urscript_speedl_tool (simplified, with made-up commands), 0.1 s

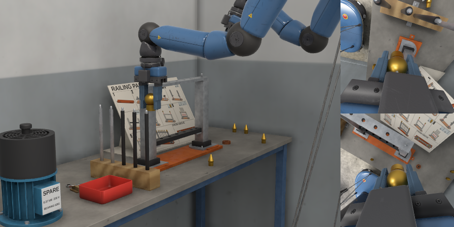R 201 74 1942, -42 91 -2, -6 -1 100, 39. L -64 243 1593, -1 100 0, -86 -1 52, 39. Base. Camera 483, 0 17 99, 100 1 0

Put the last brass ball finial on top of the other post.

right: speedl(in_tool([0.064, 0.067, 0.121, 0.39, -0.60, -1.19]), a=5)
right: rq_move(255)
left: speedl(in_tool([-0.084, 0.100, -0.195, 0.00, 0.01, -0.25]), a=5)
left: rq_move(177)
set_base([0.000, 0.000, 0.00])
